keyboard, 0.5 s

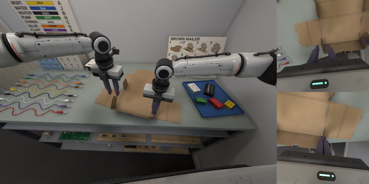R 87 457 268, -2 100 -8, 96 0 -26, 2. L -135 391 347, 0 100 0, 97 0 -26, 34. Base. Head -6 48. Camera 514, 0 74 67, 100 0 0

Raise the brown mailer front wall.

R> d1 f9 w3 k20 j6 x2
